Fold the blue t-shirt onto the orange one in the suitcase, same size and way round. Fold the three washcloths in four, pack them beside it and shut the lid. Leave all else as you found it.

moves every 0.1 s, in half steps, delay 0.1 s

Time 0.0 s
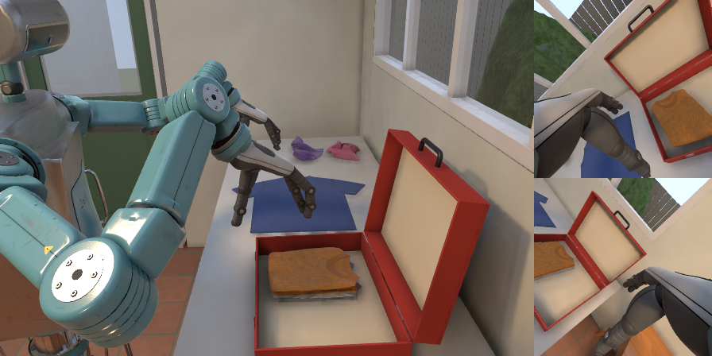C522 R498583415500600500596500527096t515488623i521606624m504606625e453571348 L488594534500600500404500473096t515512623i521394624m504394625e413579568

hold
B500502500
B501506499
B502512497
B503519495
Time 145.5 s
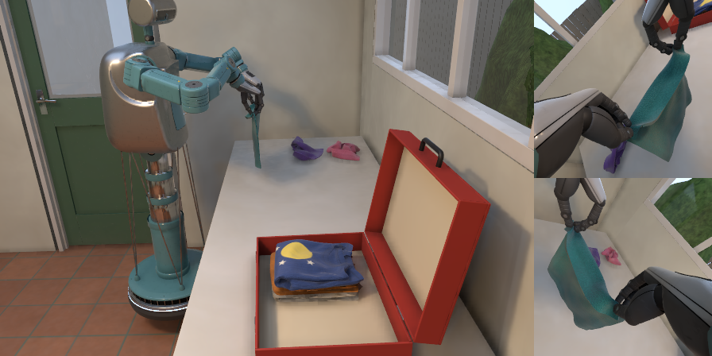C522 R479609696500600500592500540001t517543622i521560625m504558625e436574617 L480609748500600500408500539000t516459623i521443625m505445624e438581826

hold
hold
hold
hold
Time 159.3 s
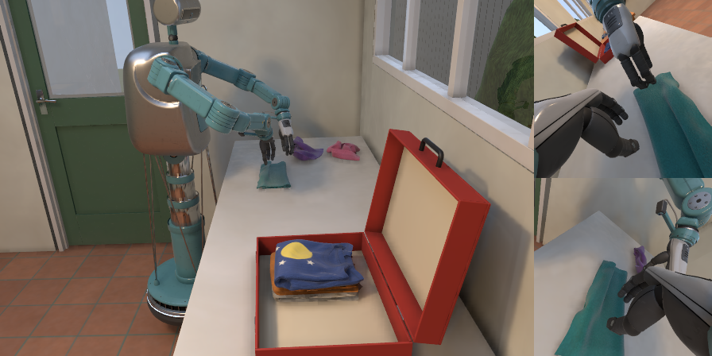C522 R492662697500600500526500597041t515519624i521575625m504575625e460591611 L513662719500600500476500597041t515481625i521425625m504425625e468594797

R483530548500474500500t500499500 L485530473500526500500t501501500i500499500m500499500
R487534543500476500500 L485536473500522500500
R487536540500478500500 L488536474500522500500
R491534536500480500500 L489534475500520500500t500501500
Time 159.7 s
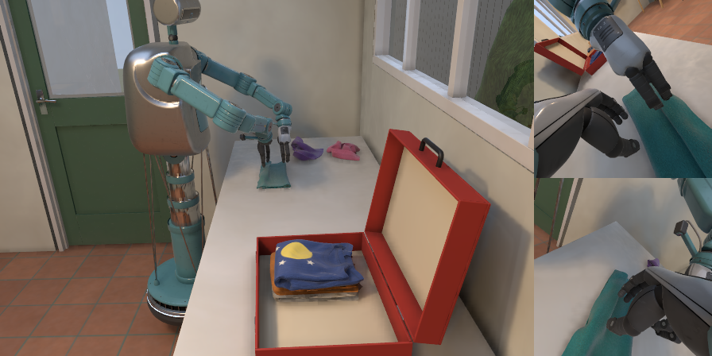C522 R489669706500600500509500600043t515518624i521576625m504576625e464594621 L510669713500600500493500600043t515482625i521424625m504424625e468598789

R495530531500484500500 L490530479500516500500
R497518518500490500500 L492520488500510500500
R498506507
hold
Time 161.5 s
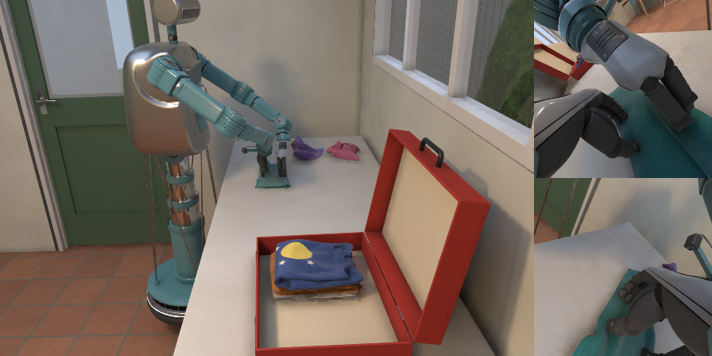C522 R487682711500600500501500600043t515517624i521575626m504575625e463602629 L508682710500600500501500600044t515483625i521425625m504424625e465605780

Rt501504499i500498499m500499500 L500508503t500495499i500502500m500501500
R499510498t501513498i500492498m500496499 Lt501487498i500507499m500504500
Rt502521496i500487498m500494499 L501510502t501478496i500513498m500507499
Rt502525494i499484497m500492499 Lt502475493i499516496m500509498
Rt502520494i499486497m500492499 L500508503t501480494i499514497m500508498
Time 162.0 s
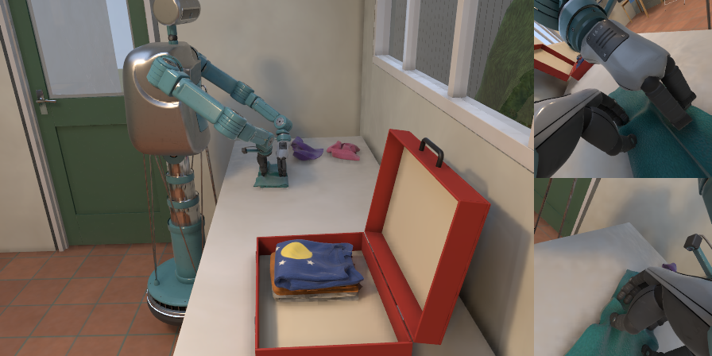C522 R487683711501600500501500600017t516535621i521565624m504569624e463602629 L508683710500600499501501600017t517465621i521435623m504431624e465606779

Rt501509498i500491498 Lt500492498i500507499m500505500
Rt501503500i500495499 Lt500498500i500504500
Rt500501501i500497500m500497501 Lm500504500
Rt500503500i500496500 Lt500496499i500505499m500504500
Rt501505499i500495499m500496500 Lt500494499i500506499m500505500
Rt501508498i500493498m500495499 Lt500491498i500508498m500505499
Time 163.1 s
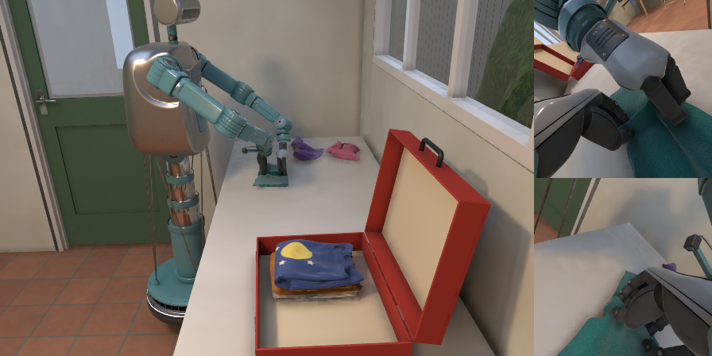C522 R487683711501600500501500600007t516538622i521559624m505561624e463602629 L508683710500600499501501600007t517461622i521440624m504439624e465606779

Rt502519493i500486495m500493498 Lm500507498
Lt501481492i499513495
Rt502519492i499485495m500493498 Li499514495m500507498
hold
Rt502520491m500492497
Ri499485494 Lt501480492
hold
Li500514495
Ri500484494 Lm501507498
Lt501480491i499515494
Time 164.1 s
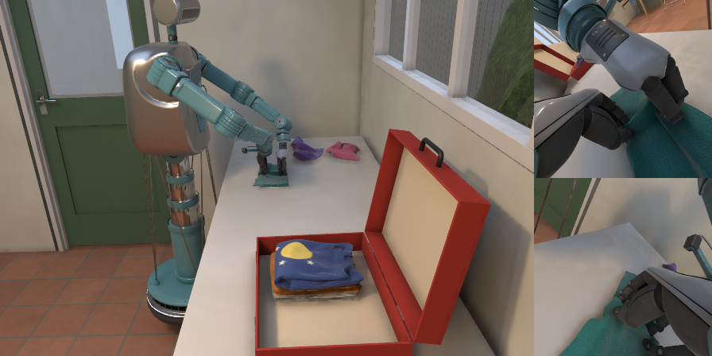C522 R487682711500600500501500600005t516538623i522558625m504559624e463602629 L508683710500600499501501600005t518461623i521442625m504441624e465606779

Lm500507498
Rt501521491 Lt500479491
hold
Li500515494
R497504497m500492497 L500502503e504494505
R497494497 L498492504e508488512
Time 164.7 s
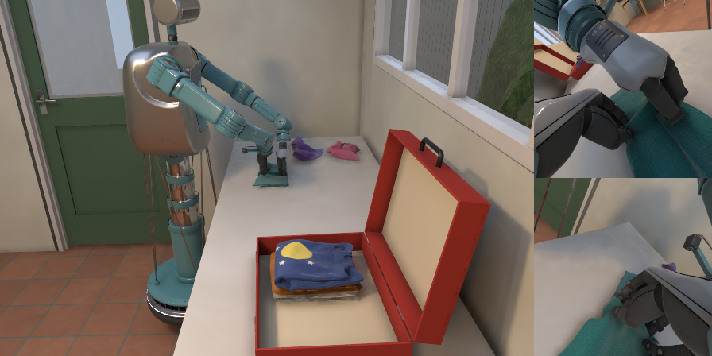C522 R487682711500600500501500600005t517538623i522558625m504559624e463602629 L508682710500600500501500600005t517461623i521442625m504442624e465605780

R497482497 L500480503
R499470498t501522491e508478488 L501470502
R500464500e511476488 L500464500m501506498
R500464500 L500462500
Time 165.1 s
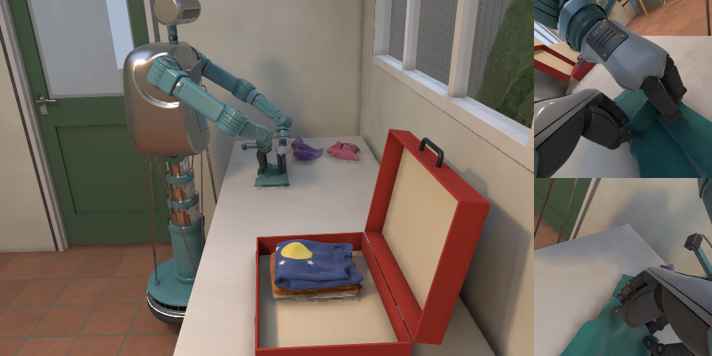C522 R487677711500600500501500600005t517538623i523558625m504558624e465598627 L508677710500600500501500600004t518461623i521442625m504443624e467602783

R500466500i497484493 L500466500
R500468500 L500470500m500506497
R500478500 L498478501i499515494
R500490500
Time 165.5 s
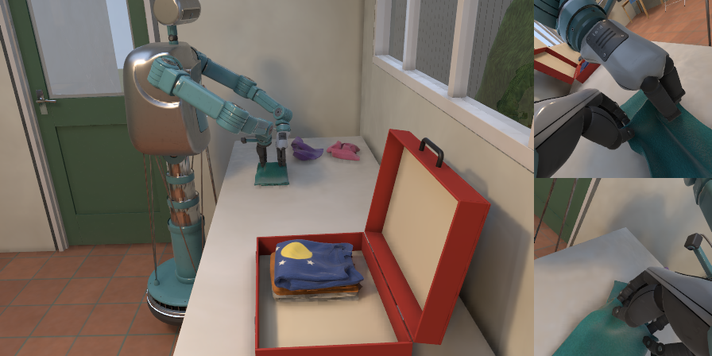C522 R487671711500600499501501600004t515538623i519558625m504558624e466595625 L508671710500600500501500600004t518462623i521442625m504443624e468599786

L500498500t501478491
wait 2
Li500516494m500506498
R503492500 L503492500
R507476499 L507476499
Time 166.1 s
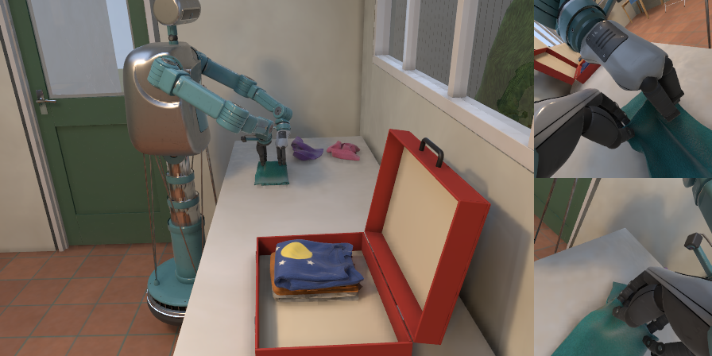C522 R487670711500600499501501600004t515538623i519558625m504558624e466595625 L508670710500600500501500600004t518461623i522442625m504443624e469599787

R510460499 L513460500t500477490m501507497
R513450500 L516450500
R514444501 L516444500
R518438500 L517438501i497516493
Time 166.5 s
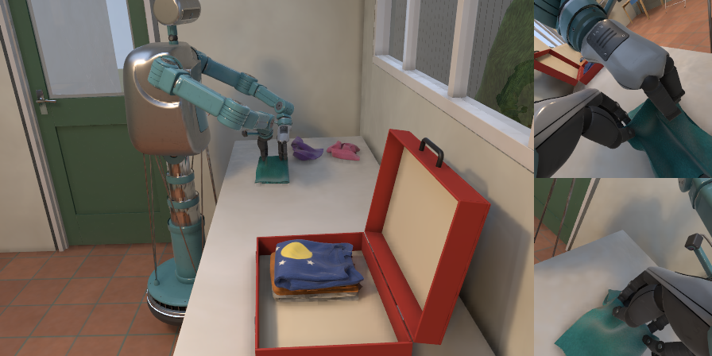C522 R489661711500600500501500600004t515538623i519558625m504558624e467590623 L511661710500600500501500600004t518462623i523443625m504444624e471594788

R518436500e513462494 L518436500e515462505
R518434500e513460494 L518434500
R517434501e512464495 L517432499
R517434501e509468495 L518434500
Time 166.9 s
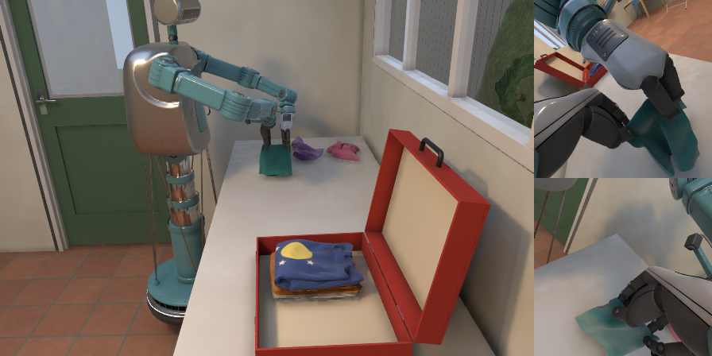C522 R493649711500600500501500600004t515538623i519558625m504558624e469584622 L514649710500600500501500600004t517462623i520442625m504444624e473588789

R517436501e507468496 L518436500
R516442500e506470498 L517442499
R513448500e506474498 L516448500
R513454500e504478499 L514454501
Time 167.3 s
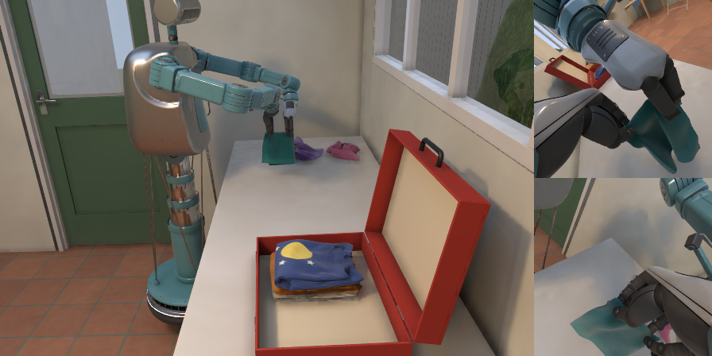C522 R496636711500600500501500600004t515538623i519558625m504558624e471578622 L517636710500600500501500600004t517462623i520442625m504444624e476582789

R508466501e504486502 L510466499
R504484502e502490499 L504484499
hold
hold
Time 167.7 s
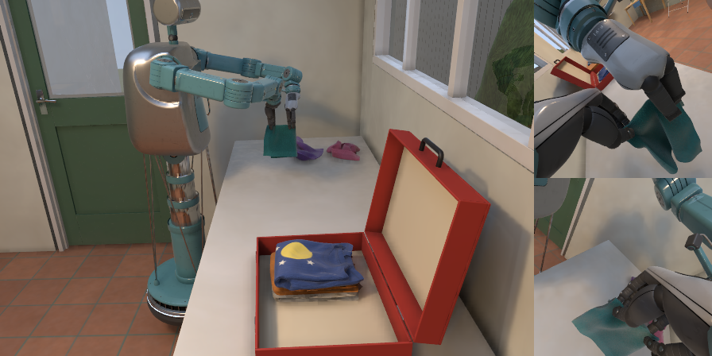C522 R498629711500600500501500600004t515538623i519558625m504558624e472574622 L519629710500600500501500600004t517462623i520442625m504444624e477578788

hold
hold
hold
hold
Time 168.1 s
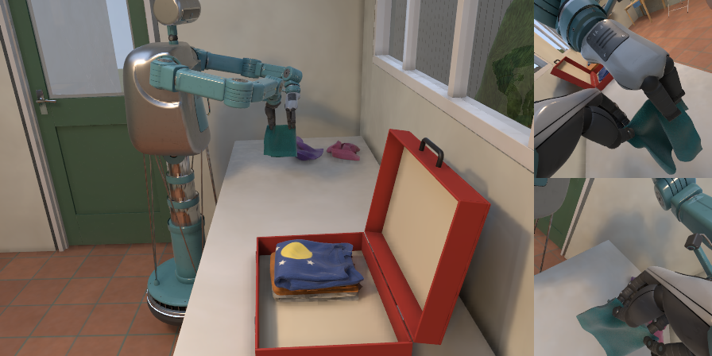C522 R498629711500600500501500600004t515538623i519558625m504558624e472574622 L519629710500600500501500600004t517462623i520442625m504444624e477578788

R498502501
hold
hold
hold
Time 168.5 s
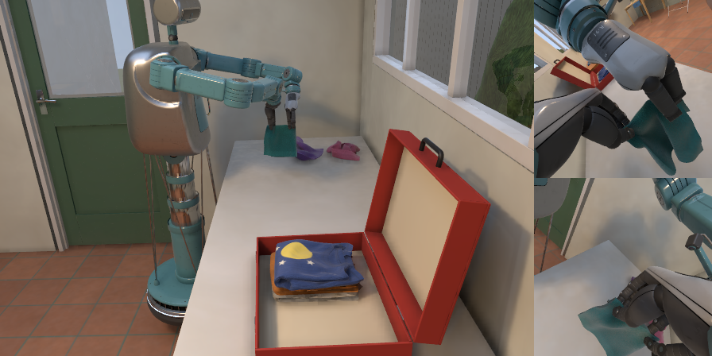C522 R498629711500600500501500600004t515538623i519558625m504558624e472574622 L519629710500600500501500600004t517462623i520442625m504444624e477578788

hold
hold
hold
hold
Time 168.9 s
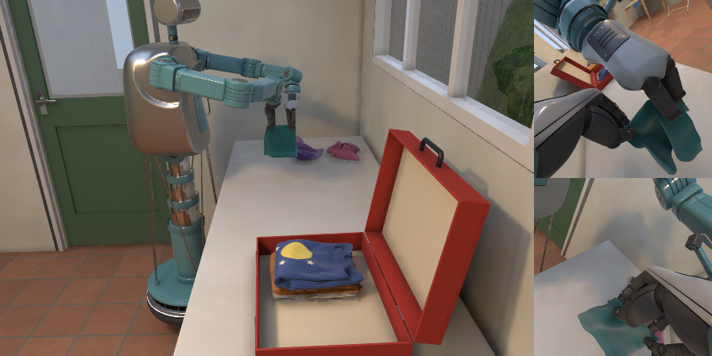C522 R498629711500600500501500600004t515538623i519558625m504558624e472574622 L519629710500600500501500600004t517462623i520442625m504444624e477578788

hold
hold
hold
hold
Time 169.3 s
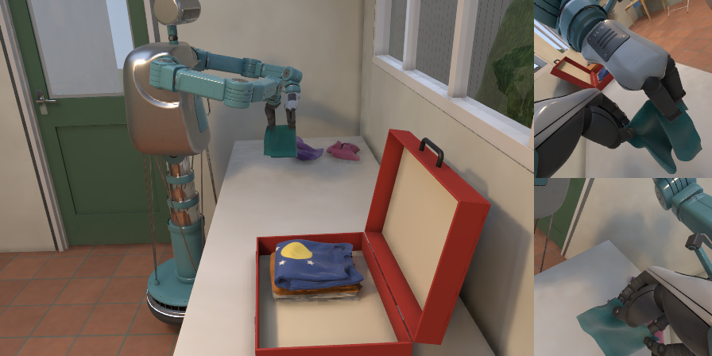C522 R498629711500600500501500600004t515538623i519558625m504558624e472574622 L519629710500600500501500600004t517462623i520442625m504444624e477578788

hold
hold
hold
hold
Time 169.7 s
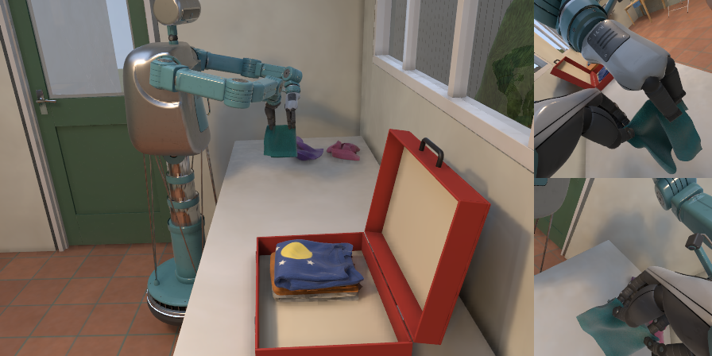C522 R498629711500600500501500600004t515538623i519558625m504558624e472574622 L519629710500600500501500600004t517462623i520442625m504444624e477578788

hold
hold
hold
hold
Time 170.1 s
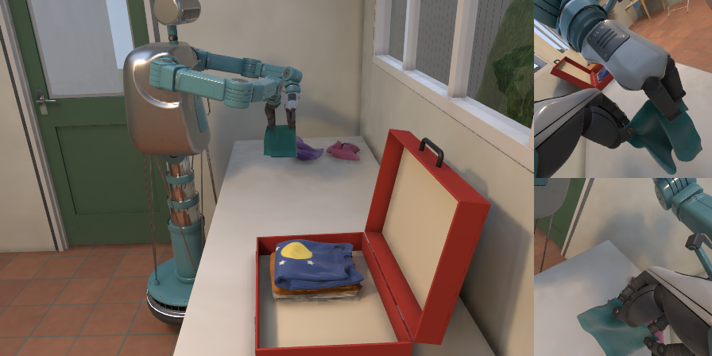C522 R498629711500600500501500600004t515538623i519558625m504558624e472574622 L519629710500600500501500600004t517462623i520442625m504444624e477578788

hold
hold
hold
hold
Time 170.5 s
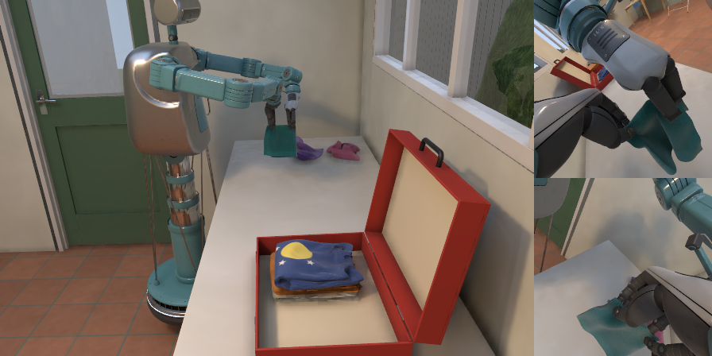C522 R498629711500600500501500600004t515538623i519558625m504558624e472574622 L519629710500600500501500600004t517462623i520442625m504444624e477578788

hold
hold
hold
B500498499
B501493498
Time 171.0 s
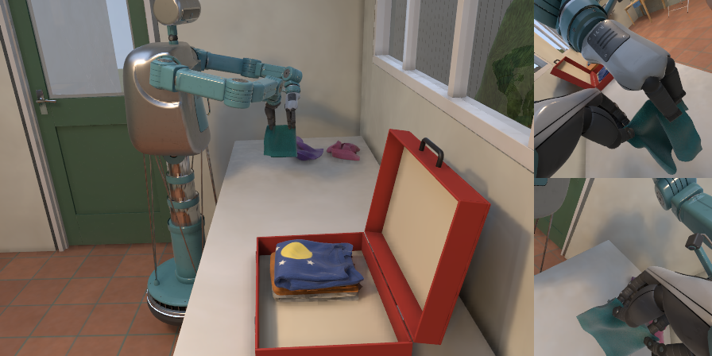C522 R498629711500600499501501600004t515538623i519558625m504558624e472574621 L519629710500600500501500600004t517462623i520442625m504444624e477578788

B502487498
B504482497
B505477495
B506471493
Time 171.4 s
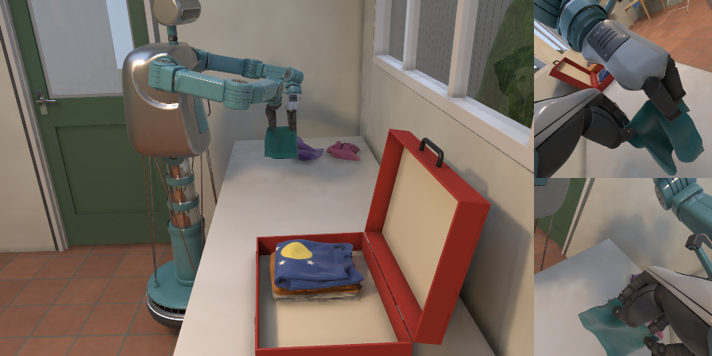C522 R499629702500600499502501600004t515538623i519558625m504558624e473574613 L521629701500600500502500600004t517462623i520442625m504444624e479578780

B506466492
B507462492
B508457491
B510453490
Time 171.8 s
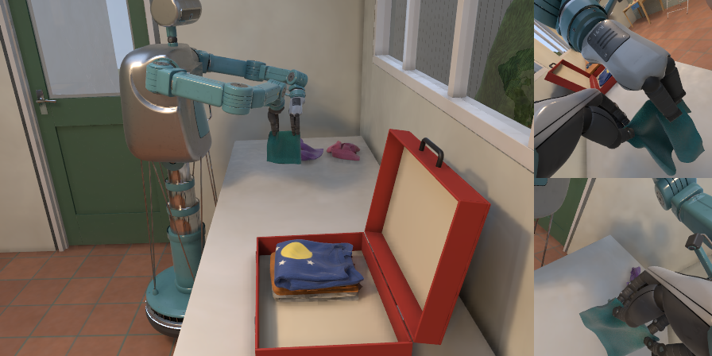C522 R502629683500600499504501600004t515538623i519558625m504558624e473574595 L523629681500600500505500600004t517462623i520442625m504444624e484578761

B510449489
B510445488
B511442487
B512439487
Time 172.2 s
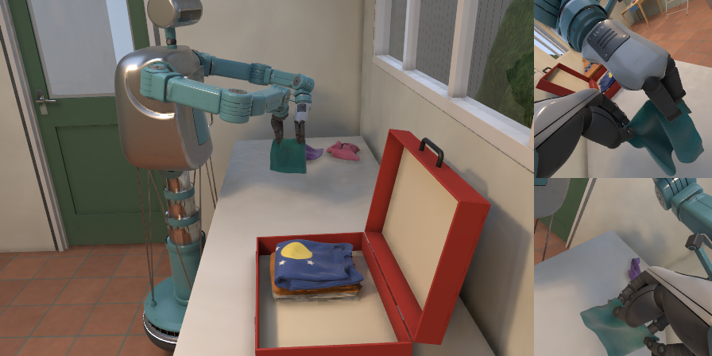C522 R505629655500600499508501600005t515538623i519558625m504558624e473574568 L526629653500600500508500600003t517461623i520442625m504444624e490578734

B512436486
B513434486
B513432485
B513430485
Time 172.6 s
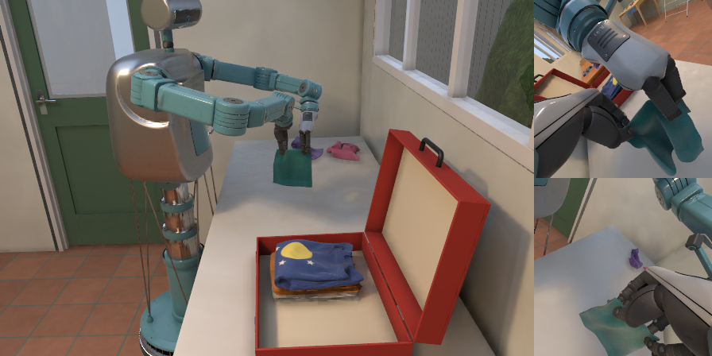C522 R507629625500600500512500599005t515538623i519558625m504558624e472574544 L529629622500600500512500599003t517461623i520442625m504444624e494578709

B513429484
B514429484
B514428484
B513428485
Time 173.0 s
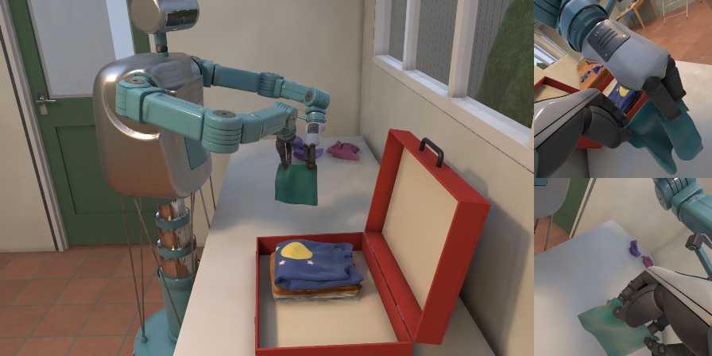C522 R509629588500600500516500599005t514538623i519558625m504558624e469574509 L529629584500600500517500599003t518461623i520442625m504444624e499578673

B513429485
B513430485
B513431485
R500500500 B513433485
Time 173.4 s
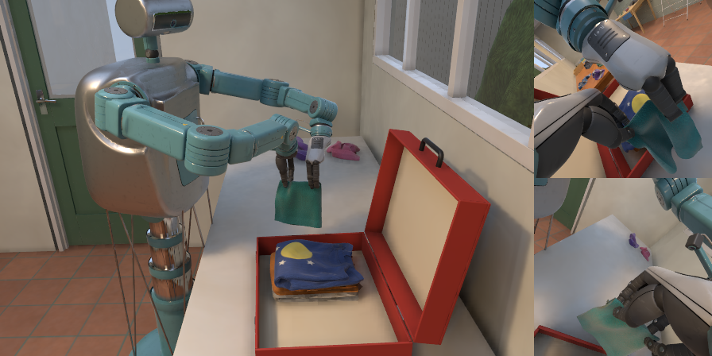C522 R508629547500600500522500598005t514538623i519558625m504558624e464574465 L528629542500600500522500598003t518461623i519442625m504444624e503578627

B513435486
B512438486
B511441487
B511444488
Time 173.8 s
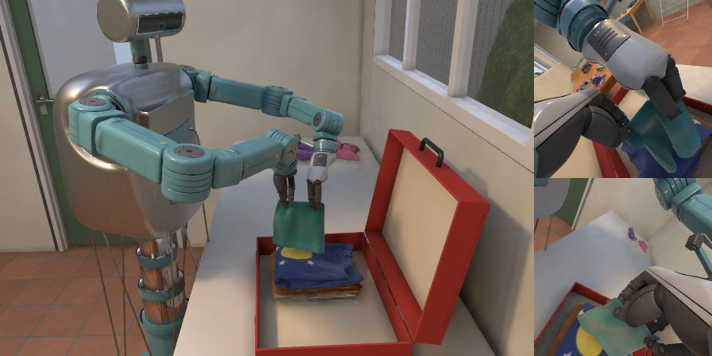C522 R505629514500600500526500597005t514538623i519558625m504558624e458574435 L526629508500600500526500597003t518461623i519442625m504445624e504578595

B510447489
B509451489
B509455490
B508460491
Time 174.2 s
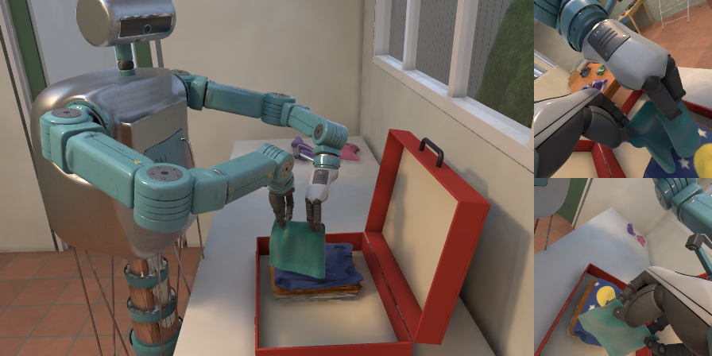C522 R503629488500600500529500596005t514538623i519558625m504558624e452574411 L523629482500600500529500596003t518461623i519442625m504445624e504578569

B507465492
B506469494
B505474495
B504480495
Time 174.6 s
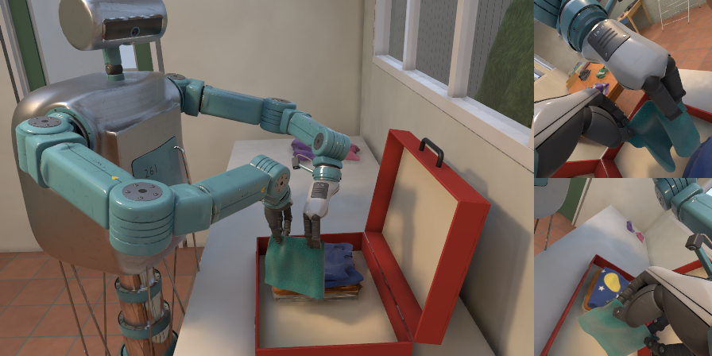C522 R500629472500600500531500595005t514538623i519558625m504558624e449574395 L521629465500600500531500595003t518461623i519442625m504445624e504578553

B503485496
B502490498
hold
hold
